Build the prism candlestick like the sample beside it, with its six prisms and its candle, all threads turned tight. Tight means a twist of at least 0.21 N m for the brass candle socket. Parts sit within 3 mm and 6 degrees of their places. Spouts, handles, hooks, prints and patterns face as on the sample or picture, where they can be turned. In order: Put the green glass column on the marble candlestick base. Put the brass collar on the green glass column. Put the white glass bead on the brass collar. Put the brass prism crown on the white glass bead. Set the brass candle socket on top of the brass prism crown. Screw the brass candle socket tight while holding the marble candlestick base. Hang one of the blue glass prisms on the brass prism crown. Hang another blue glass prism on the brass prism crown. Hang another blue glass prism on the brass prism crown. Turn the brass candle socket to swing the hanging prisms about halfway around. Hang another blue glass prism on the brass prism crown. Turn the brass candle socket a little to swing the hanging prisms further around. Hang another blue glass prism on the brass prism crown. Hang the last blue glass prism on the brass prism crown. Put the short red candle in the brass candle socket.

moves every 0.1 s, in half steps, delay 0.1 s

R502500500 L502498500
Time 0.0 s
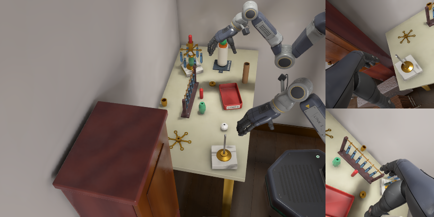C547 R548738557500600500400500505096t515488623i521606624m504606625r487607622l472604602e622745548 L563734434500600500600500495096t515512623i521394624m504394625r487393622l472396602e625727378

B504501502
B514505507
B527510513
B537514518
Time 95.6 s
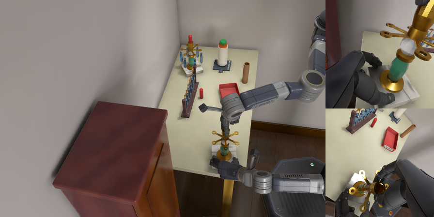C547 R537753448495598481517520597023t509528623i525564625m506568625r490543556l478542551e611703453 L537794440500564577599509493073t521496625i524408626m509408625r490460565l479460558e639766383

Rt503506499i499497499m500497499
Rt500499500i500501500m500501500
Rt500498500i499502500m501503500
R504498500t500497500i499503500m500504500
Rt501496500i500504500m500505500
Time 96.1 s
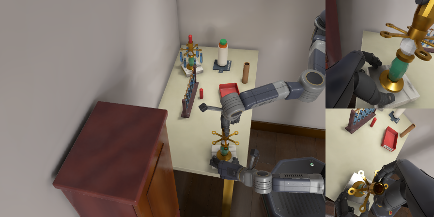C547 R537753449496598481518520596027t508525624i525565625m506568625r490543556l478542551e611702453 L537794440500564577599509493073t521496625i524408626m509408625r490460565l479460558e639766383

Rt504488500i500514500m500512500r500499502l500499501
Rt505482500i499521500m500519500r500498506l501498505
Rt504483500i499519500m500517500r500498504l500498504
Rt503489500m500509500r500498506l500500504
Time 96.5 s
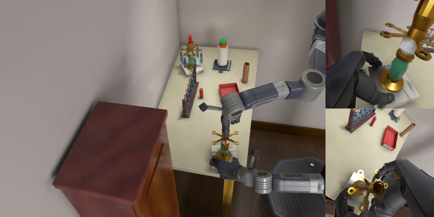C547 R538752448496598480518521596053t512513624i525580625m507582625r490542558l478541553e611702453 L537794440500564577599509493073t521496625i524408626m509408625r490460565l479460558e639765383

Rr500499505l500499504
Rl501499504
hold
Rr500500501
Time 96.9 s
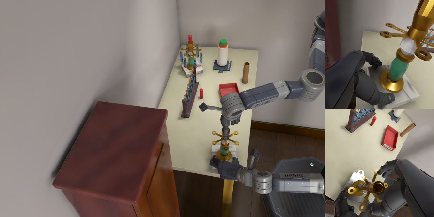C547 R538752448496598479518521596073t515502624i524591625m507591625r490540565l478539558e610702453 L537794440500564577599509493073t521496625i524408626m509408625r490460565l479460558e639765383

R502500502500498500500
R502502502504492500500
R502506502506484503500
R502508500508476505500
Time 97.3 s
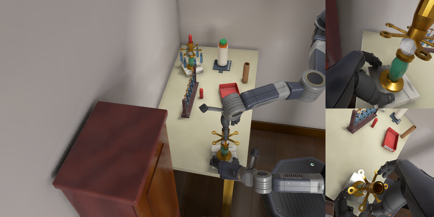C547 R538753448497598481513519597074t515502624i524591625m507591625r490540566l479539559e611703453 L537794440500564577599509493073t521496625i524408626m509408625r490460565l479460558e639765383

R504510500509470507500
R504510502509466507500
R504510502509466507500e542524486
R504510502509466509500e544524486
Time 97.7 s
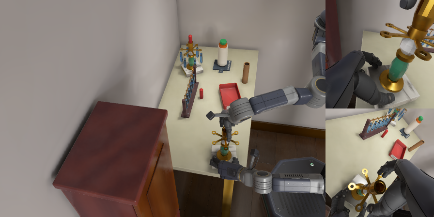C547 R538755448496599486493514599074t515502624i524591625m507591625r490540566l479539559e618708450 L537794440500564577599509493073t521496625i524408626m509408625r490460565l479460558e639765383

R504512502509466509500e545526488
R504512502509468511500
R504514502507468511500
R504514502505472509500
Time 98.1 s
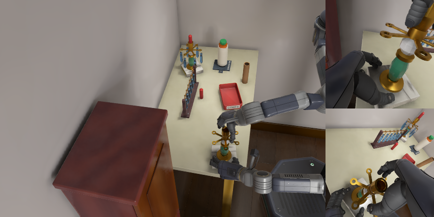C547 R539758449492599492467505594074t515502624i524591625m507591625r490540566l479539559e628714447 L537794440500564577599509493073t521496625i524408626m509408625r490460565l479460558e639766383

R504518502505478507500
R502522502
R502522502500494502500
R500514502500486502500
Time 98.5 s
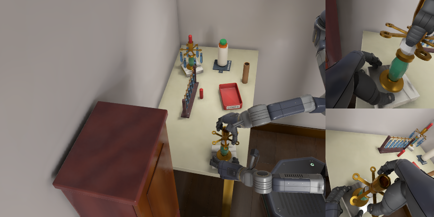C547 R539762449488599493451500587074t515502624i524591625m507591625r490540566l479539559e635720447 L537794440500564577599509493073t521496625i524408626m509408625r490460565l479460558e639766383

R500504502500480500500
R502500502500484500500
R502500502500490500500
Rt498500500
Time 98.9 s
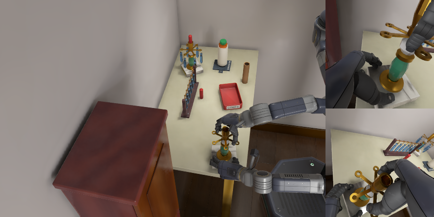C547 R539763449489599492441500581073t517503624i523591625m507591625r490540566l479539559e638722447 L537794440500564577599509493073t521496625i524408626m509408625r490460565l479460558e639766383

R500500502500498500500
Rt496500500
hold
Rt495500500
R502500502500502500500
R502500502500516500500t495500500i502500500
R502500500500526500500t495500500e480488500
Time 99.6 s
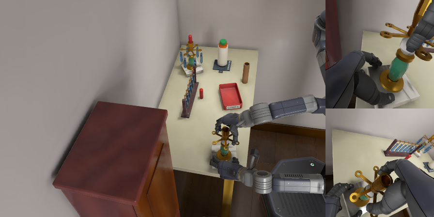C547 R539763449489599492441500580073t517503624i523591625m507591625r490540566l479539559e638722447 L537794440500564577599509493073t521496625i524408626m509408625r490460565l479460558e639766383

R502500500500518500500i500501500
Rt500499500i499500500
Rt502500500
Rt503500500
